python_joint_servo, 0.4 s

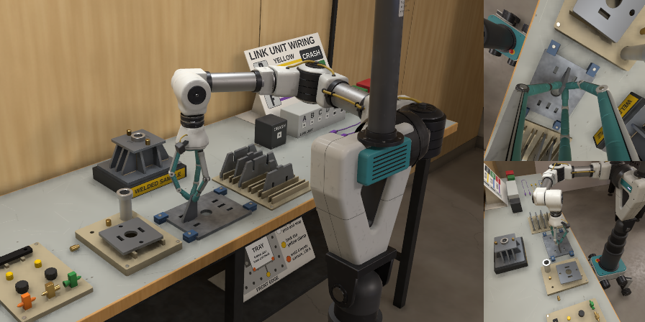R joints 93 13 -86 85 -89 93 -111, 497 98 70, -2 3 -100, 100 6 -2, 3, tips 0 -11 199, 6 4 198, -4 4 198. Torso joints 306. Base. Camera -667 916 868, 69 -58 -44, -64 -77 2
arm.servo_j([1.631, 0.228, -1.495, 1.490, -1.560, 1.618, -1.937])
arm.gripper.move(0.003)
arm.move_thumb(0.000, -0.011, 0.199)
arm.move_index(0.006, 0.004, 0.198)
arm.move_middle(-0.004, 0.004, 0.198)
torso.move(0.306)
base.move(0.000, 0.000, 0.000)

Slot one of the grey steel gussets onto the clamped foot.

arm.servo_j([1.628, 0.228, -1.497, 1.490, -1.563, 1.614, -1.938])
arm.gripper.move(0.009)
arm.move_thumb(0.000, -0.015, 0.199)
arm.move_index(0.009, 0.005, 0.198)
arm.move_middle(-0.007, 0.006, 0.198)
